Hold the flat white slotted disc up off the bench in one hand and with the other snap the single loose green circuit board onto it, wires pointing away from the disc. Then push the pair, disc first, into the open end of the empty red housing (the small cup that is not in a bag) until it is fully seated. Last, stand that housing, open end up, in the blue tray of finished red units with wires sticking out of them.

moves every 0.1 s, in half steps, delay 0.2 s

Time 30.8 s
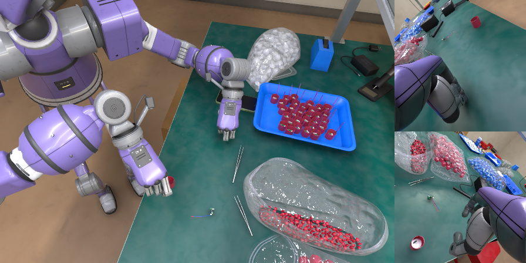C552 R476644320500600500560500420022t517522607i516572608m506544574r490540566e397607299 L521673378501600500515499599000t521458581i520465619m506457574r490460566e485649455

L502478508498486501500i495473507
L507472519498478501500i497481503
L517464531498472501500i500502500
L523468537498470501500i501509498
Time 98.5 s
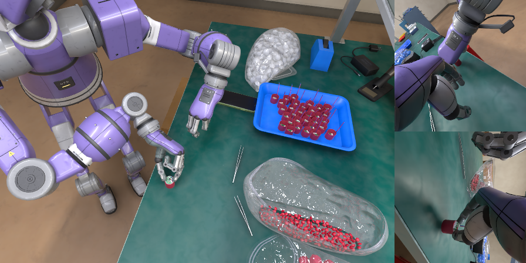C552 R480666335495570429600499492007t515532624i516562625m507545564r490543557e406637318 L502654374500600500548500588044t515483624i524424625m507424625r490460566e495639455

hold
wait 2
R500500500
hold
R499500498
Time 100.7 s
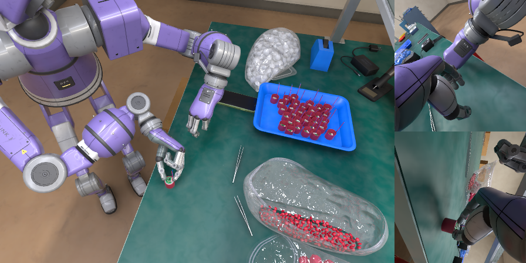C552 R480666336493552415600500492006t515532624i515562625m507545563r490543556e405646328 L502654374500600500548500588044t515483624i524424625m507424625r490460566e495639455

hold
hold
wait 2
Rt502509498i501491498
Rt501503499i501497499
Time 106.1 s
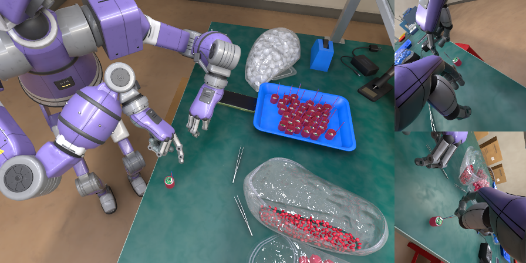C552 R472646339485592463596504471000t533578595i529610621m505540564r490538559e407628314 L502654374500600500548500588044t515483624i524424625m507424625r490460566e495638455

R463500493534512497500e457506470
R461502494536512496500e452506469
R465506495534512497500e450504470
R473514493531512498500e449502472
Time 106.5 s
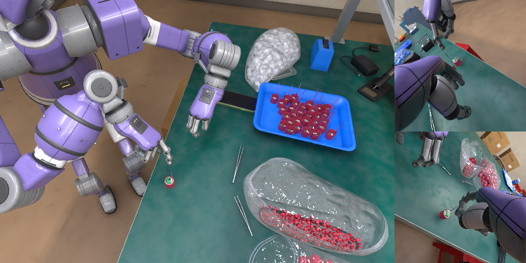C552 R464646339486598488593509464000t533578595i529610621m505540564r490538559e398629307 L502654374500600500548500588044t515483624i524424625m507424625r490460566e496639455

R491536490522508498500e454496475
R510554489515504500500e467502486
R518554489506502500500e482510496
R516538491
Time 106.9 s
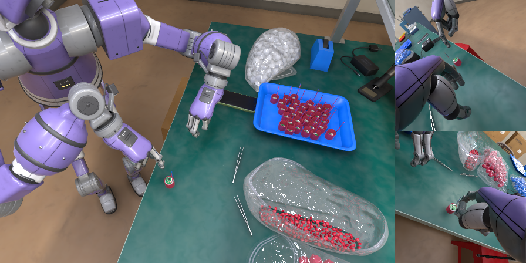C552 R462653338487599505591514461000t533578595i529610621m505540564r490538559e389629303 L502654374500600500548500588044t515483624i524424625m507424625r490460566e495638455

R511526495
R507516496
hold
R502502499
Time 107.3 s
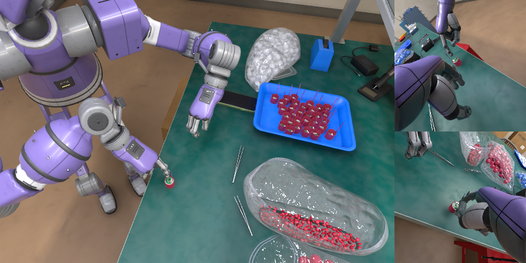C552 R464659337487599506591514460000t533578595i529610621m505540564r490538559e388631303 L502654374500600500548500588044t515483624i524424625m507424625r490460566e495639455

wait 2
R500502500
R500506500
R501510502
R501512502
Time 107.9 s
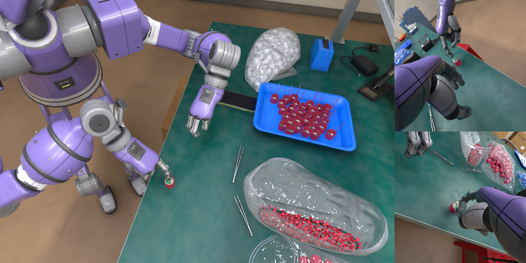C552 R464659337487599506591514461000t533578595i529610621m505540564r490538559e388632304 L502654374500600500548500588044t515483624i524424625m507424625r490460566e495639455

R501512502
R500512500
R500512500
R500512500
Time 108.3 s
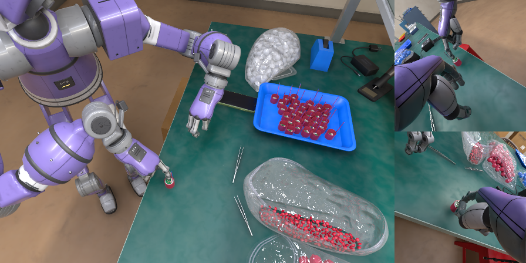C552 R464662337487599506591514460000t533578595i529610621m505540564r490538559e388633304 L502654374500600500548500588044t515483624i524424625m507424625r490460566e495639455

R500512500
R498514501
R498518501i500499501
R500520500
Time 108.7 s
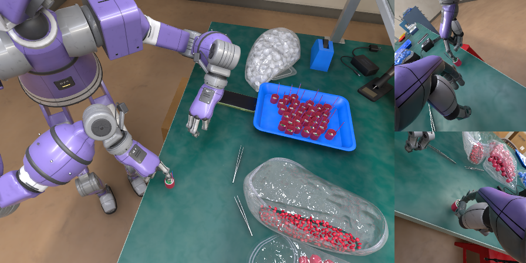C552 R464664337488599505591513461000t533578595i529610621m505540564r490538559e387634304 L502654374500600500548500588044t515483624i524424625m507424625r490460566e495639455

R499520498
R498520499
R498518499
R500518500
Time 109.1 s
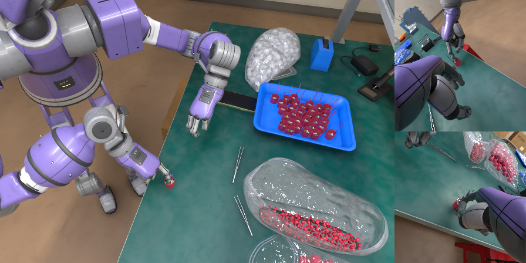C552 R464666337489599505591512461000t533578595i529610621m505540564r490538559e386635305 L502654374500600500548500588044t515483624i524424625m507424625r490460566e495639455

R500518500
R500520500
R498520499
R498522499
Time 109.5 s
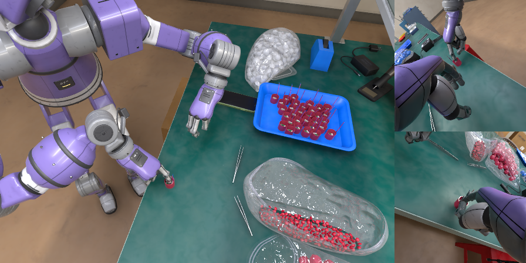C552 R465668337489599505591512461000t533578595i529610621m505540564r490538559e385636305 L502654374500600500548500588044t515483624i524424625m507424625r490460566e495639455

R498526499
R498530501
R502500499501500502500
hold
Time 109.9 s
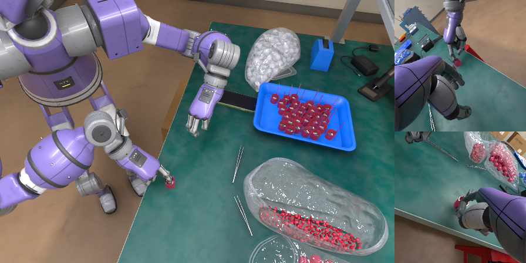C552 R465669337493600504592508461000t533578595i528610621m505540564r490538559e384637305 L502654374500600500548500588044t515483624i524424625m507424625r490460566e495639455

hold
hold
hold
hold
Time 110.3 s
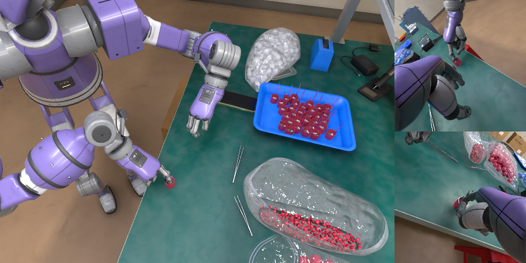C552 R465668337492600505591509461000t533578595i529610622m505540564r490538559e384637305 L502654374500600500548500588044t515483624i524424625m507424625r490460566e496639455

R500476500 Lt500501500i500498500m500498500
R500450500
R502424499
R499412498e527442478 L499500496
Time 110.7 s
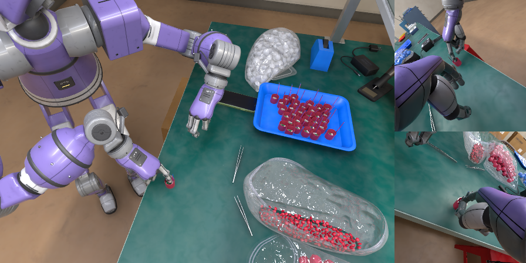C552 R465662337491599505591510461000t533578595i529609622m505540564r490538559e386635305 L502654374500600500548500588046t515484624i524423625m507422625r490460566e496639455

R489414497i500501500e517428471 L487498475
R475422492e502438470 L474496449
R453444486e474466474 L459492424
R432462479e446468467 L453490411e546488432
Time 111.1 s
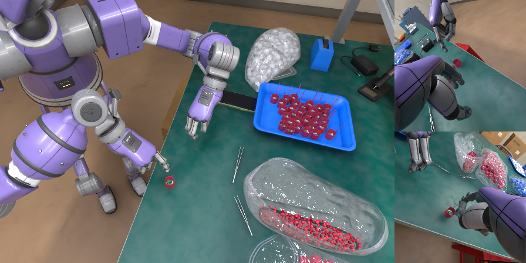C552 R463647336491599505591510461000t533578595i529610622m505540564r490538559e389623300 L499654369500600500548500588046t515484624i524422625m507422625r490460566e498637452

R417472475e426464462 L449490404e539500413
R410474474e415470467 L446490401e528516395
R410476474 L446490399e514526384
R415478475 L449494404e502528385
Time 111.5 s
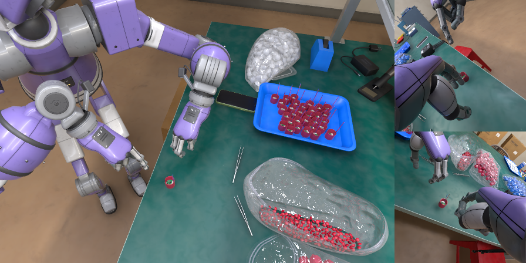C552 R445639331491600505591510461000t533578595i529610622m505540564r490538559e375617293 L488652348500600501548499588046t515484624i524422625m507422625r490460566e506637435

R430484479 L459518424
R451488486 L472542450
R476494494 L487548475
L495542491
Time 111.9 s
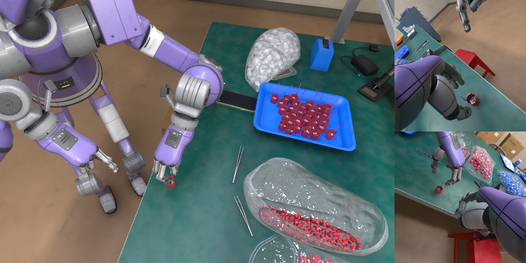C552 R432636328491600505591510461000t533578595i529610622m505540564r490538559e360615291 L480656334500600501548499588046t515484624i524422625m507422625r490460566e505642418

L500528500
R502500499 L501518502
L500510500
L500504500
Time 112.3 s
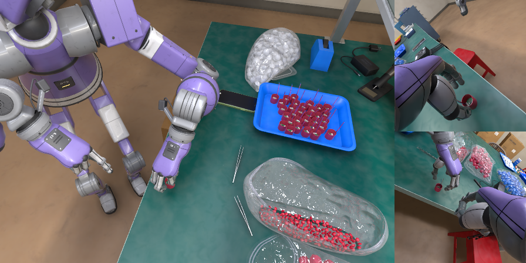C552 R431636328491599505591510461000t533578595i529610622m505540564r490538559e359615291 L480661334500600500548500588046t515484624i524422625m507422625r490460566e503645419

hold
hold
L502508499
L502518499
L502526499
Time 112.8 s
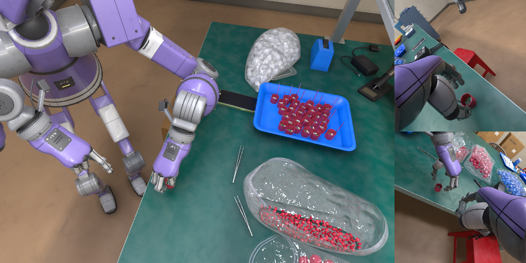C552 R431636328491599505591510461000t533578595i529610622m505540564r490538559e359615291 L480662334500600500548500588046t515484624i524422625m507422625r490460566e503645420

L500528500
L500526500
L500518500
L502508499
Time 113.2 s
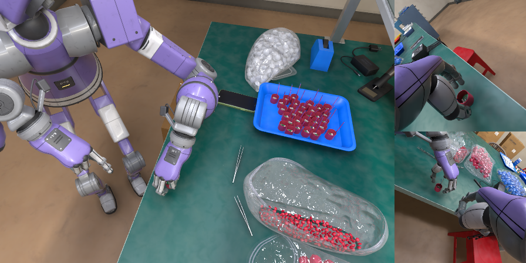C552 R431636328491599505591510461000t533578595i529610622m505540564r490538559e359615291 L480668334500600500548500588046t515484624i524422625m507422625r490460566e501646422

hold
L500502500
Lt500497500i500502500m500503500
Lt500495500i500505500m500505500
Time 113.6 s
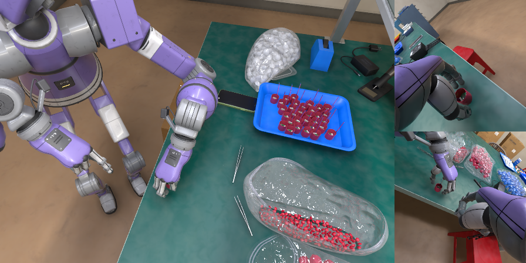C552 R431636328491599505591510461000t533578595i529610622m505540564r490538559e359615291 L480669334500600500548500588046t515484624i524422625m507422625r490460566e501647422

Lm500505500
Lt500496500i500504500m500505500
Lt500497500i500504500m500505500
Lt500497500i500504500m500505500
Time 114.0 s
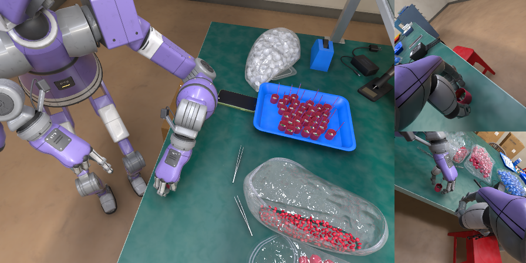C552 R431636328491599505591510461000t533578595i529610622m505540564r490538559e359615291 L480669334500600500548500588035t515478624i524428625m507429625r490460566e501647422

Lt500497500i500504500m500505500
Lt500497500i500504500m500505500
Lt500497500i500504500m500505500
Lt500496500i500504500m500505500
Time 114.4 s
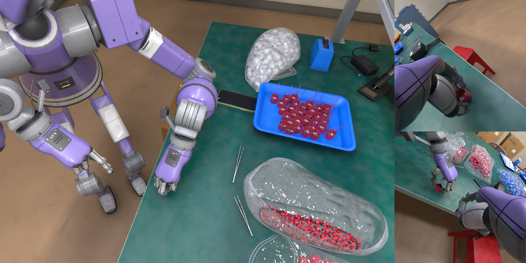C552 R431636328491599505591510461000t533578595i529610622m505540564r490538559e359615291 L480669334500600500548500588026t515475624i524433625m507435625r490460566e501647422

Lt500501500i500504500m499500500
Li500504500
Lt500498500i499500500m500502499
Lt501490498i499501499m500505498r500500499
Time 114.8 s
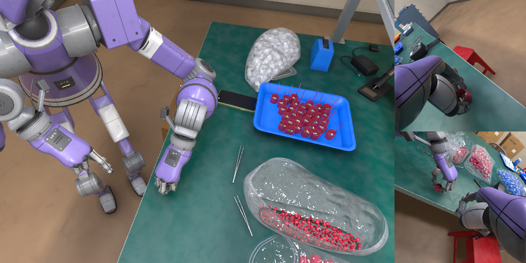C552 R431636328491599505591510461000t533578595i529610622m505540564r490538559e359615291 L480669334500600500548500588025t515476624i524437625m506436626r490460566e501647422

Lt501487498i499503499m500506498r500500497
Lt501490498
Lt501490498i500505499m500506498r500500497
Lt501489497i500506498m500507498r500500497
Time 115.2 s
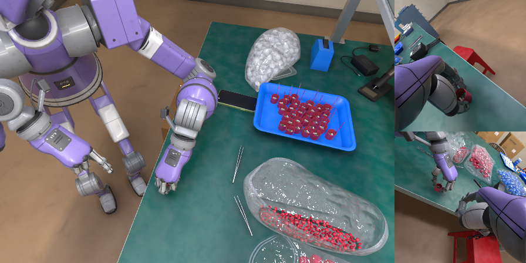C552 R431636328491599505591510461000t533578595i529610622m505540564r490538559e359615291 L480669334500600500548500588022t515473624i523436625m506437625r490460563e501647422

Lt500488497
Lr500500497
hold
L500494500t501487497m500507497r500499497
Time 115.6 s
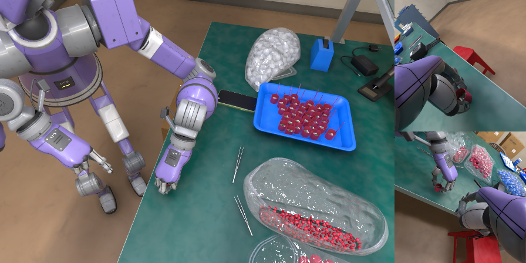C552 R431636328491599505591510461000t533578595i529610622m505540564r490538559e359615291 L480669334500600500548500588021t515473624i524437625m506437625r490460560e501647422

L500472500
L502446501t501486497
L510426508t501486496m499508497r500499499
L522428519500498500500t501485496
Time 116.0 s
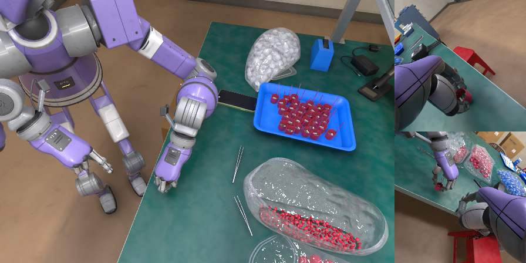C552 R431636328491599505591510461000t533578595i529610622m505540564r490538559e359615291 L481662334500600500548500588021t515473624i524437625m507437625r490459557e503645420

L545448536500496500500i499506499r500499499
L568472552500494500500r500499499e516470558
L581490563500494500500t501484496i498507498m500509497e508472575
L587496568500492500500m500509496
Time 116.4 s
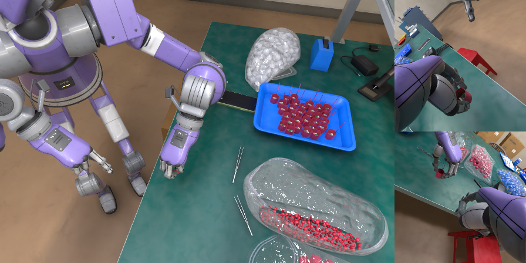C552 R431636328491599505591510461000t533578595i529610622m505540564r490538559e359615291 L489653340500600500545500589021t515473624i524437625m506437625r490457556e507639425

L587498568502492499500t502484495
L587498568502492499500
L587498568502492499500e490478556
L584498566500492500500
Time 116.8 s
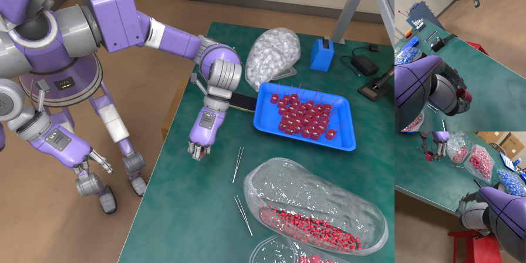C552 R431636328491599505591510461000t533578595i529610622m505540564r490538559e359615291 L507652354500600500541500591021t516473624i523437625m506437625r490457555e507632441

L587498568502492499500
L587498568502494499500
L587498568502494499500
L584498566502492499500
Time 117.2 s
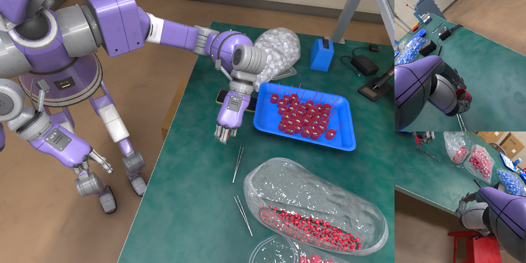C552 R431636328491599505591510461000t533578595i529610622m505540564r490538559e359615291 L527651369500600499535501594021t516473624i523437625m506437625r490457555e505629449

L587498568502492499500t500484496
L587498568502492499500
L585498568502492499500
L584500566501492498500
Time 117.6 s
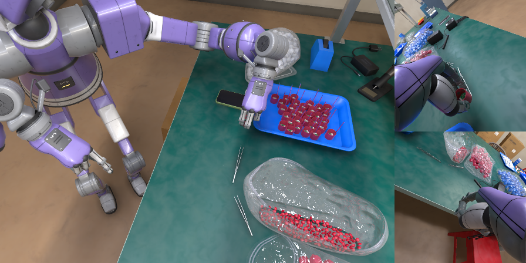C552 R431636328491599505591510461000t533578595i529610622m505540564r490538559e359615291 L542651381499600499531501595021t515473624i523437625m506437625r490457555e505627452

L581504563501492498500
L575514556502494499500
L557540543502496499500
L531564525
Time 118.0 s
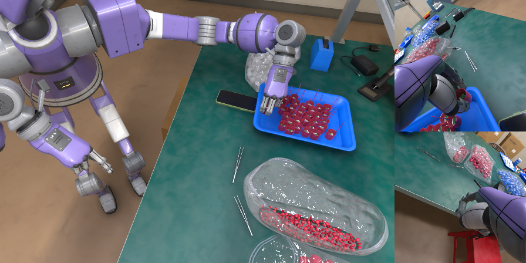C552 R431636328491599505591510461000t533578595i529610622m505540564r490538559e359615291 L561652395499600499525501597021t515473624i523437625m506437625r490457555e508621451

L511566511502498499500
L505546503
L499528498
L499518498
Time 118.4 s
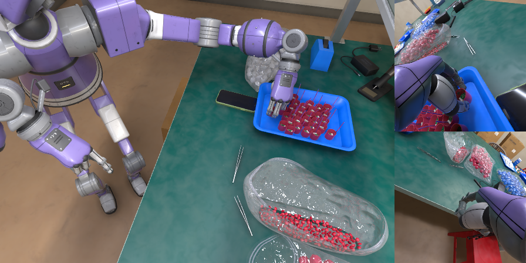C552 R432636328491599505591510461000t533578595i529610622m505540564r490538559e359615291 L563663397500600500525500597021t515473624i523437625m506437625r490457555e508624450

hold
L500504500
hold
hold
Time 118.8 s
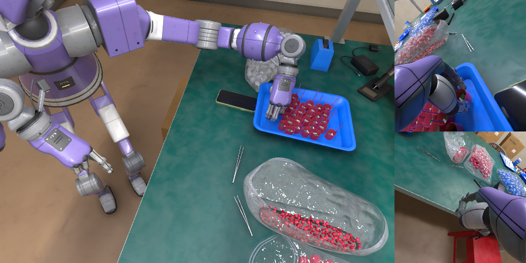C552 R431636328491599505591510461000t533578595i529610622m505540564r490538559e359615291 L563665397500600500524500597021t515473624i523437625m506437625r490457555e507625449

hold
L500502500
L500506500
L500508500
L500508500
L500508500
L500508500
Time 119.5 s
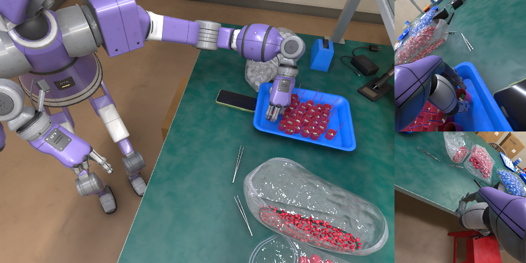C552 R431636328491599505591510461000t533578595i529610622m505540564r490538559e359615291 L563667397500600500524500597021t515473624i523437625m506437625r490457555e507626449

L500508500
L500508500
L500508500
L500508500
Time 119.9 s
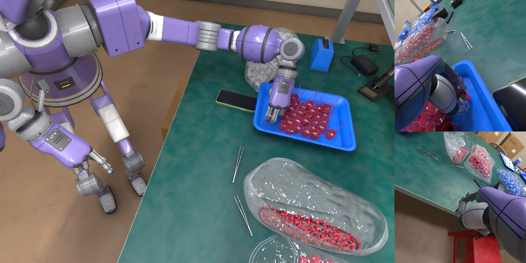C552 R431636328491599505591510461000t533578595i529610622m505540564r490538559e359615291 L563668397500600500524500597021t515473624i523437625m506437625r490457555e507626449

L500500500t500483495m500508497
hold
hold
hold
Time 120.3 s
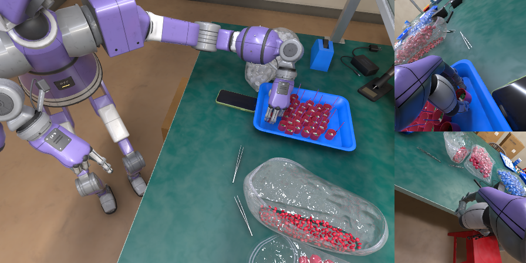C552 R431636328491599505591510461000t533578595i529610622m505540564r490538559e359615291 L563669397500600500524500597021t515473624i523437625m506437625r490457555e507626449

hold
hold
Lt500486496i500505498m500507497
Lt500494499i500502500m500503499
Lt500501500i499500500m500499500
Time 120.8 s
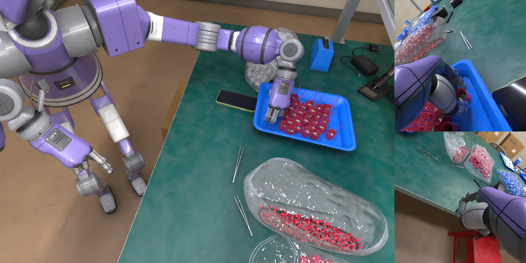C552 R431636328491599505591510461000t533578595i529610622m505540564r490538559e359615291 L563669397500600500524500597021t514473624i524437625m506437625r490457555e507626449

Lt500501500i499499500
Lt500502500i500498500m500499500
Lt500502500i500498500m500498500
Lt500504500i500495500m500495500r500500501
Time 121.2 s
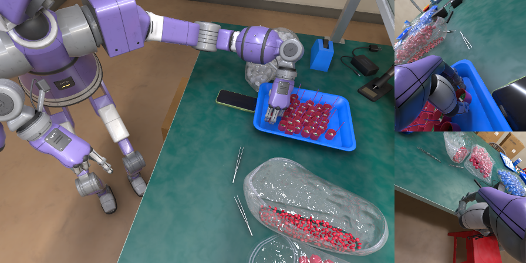C552 R431636328491599505591510461000t533578595i529610622m505540564r490538559e359615291 L563669397500600500524500597025t514476624i523435625m506435625r490457555e507626449

Lt501508500i500490500m500489500r500502505
Lt501506500i500491500r500503506
Li500494500r500502507
Lr500501505
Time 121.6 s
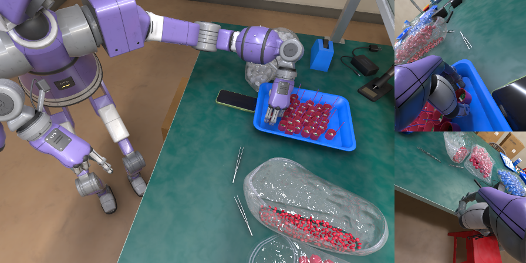C552 R431636328491599505591510461000t533578595i529610622m505540564r490538559e359615291 L563669397500600500524500597042t515482624i523426625m506425625r490460561e507626449

Lr500500504
L500498500
L500480500
L500456500
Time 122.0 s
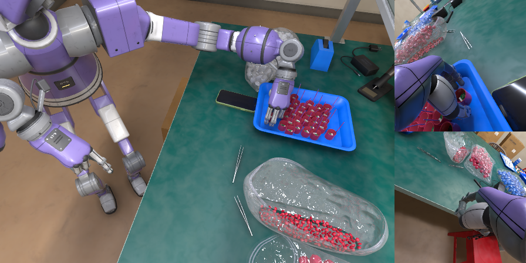C552 R431636328491599505591510461000t533578595i529610622m505540564r490538559e359615291 L563668397500600500524500597044t515483624i523424625m506424625r490460566e507626449

L500432500
L498418501
L488416503
L473424507
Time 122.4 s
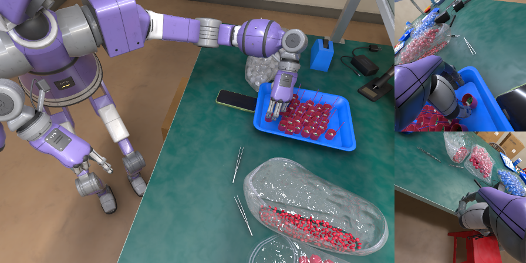C552 R431636328491599505591510461000t533578595i529610622m505540564r490538559e359615291 L563656397500600500524500597044t515483624i523424625m506424625r490460566e509622450

L451442511
L431454514
L422462519e464530535
L421464521e462514545
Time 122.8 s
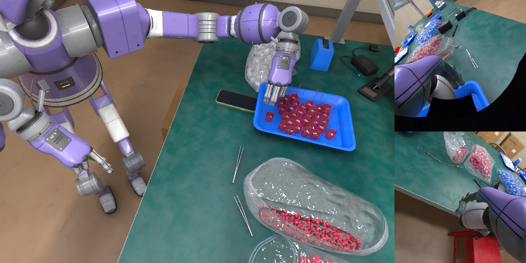C552 R431636328491599505591510461000t533578595i529610622m505540564r490538559e359615291 L554643399501600500524500597044t515483624i523424625m506424625r490460566e506623455

L432470516e469504539
L447478512e477502529
L471488506e486500516
hold
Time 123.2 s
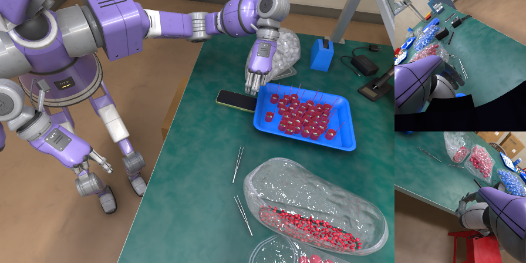C552 R431636328491599505591510461000t533578595i529610622m505540564r490538559e359615291 L540636403501600500524500597044t515483624i523424625m506424625r490460566e499625462

hold
hold
hold
hold
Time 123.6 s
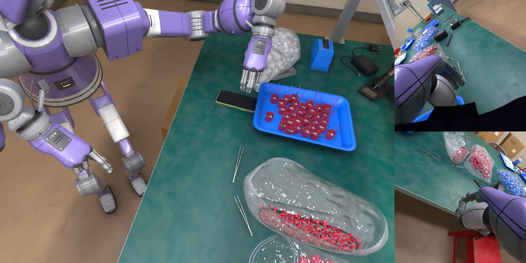C552 R432636328491599505591510461000t533578595i529610622m505540564r490538559e359615291 L539636403500600500524500597044t515483624i523424625m506424625r490460566e499625463

hold
hold
hold
hold
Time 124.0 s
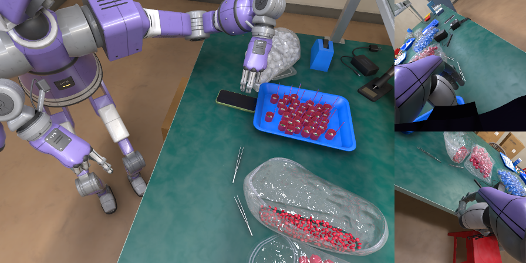C552 R431636328491599505591510461000t533578595i529610622m505540564r490538559e359615291 L539636403500600500524500597044t515483624i523424625m506424625r490460566e499625463

hold
hold
hold
hold
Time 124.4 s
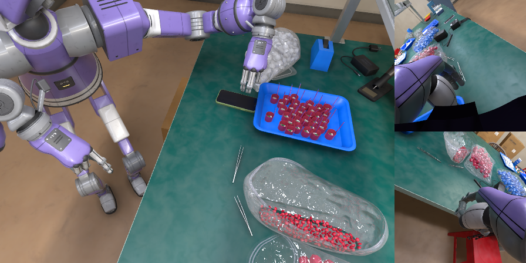C552 R431636328491599505591510461000t533578595i529610622m505540564r490538559e359615291 L539636403500600500524500597044t515483624i523424625m506424625r490460566e499625463

done
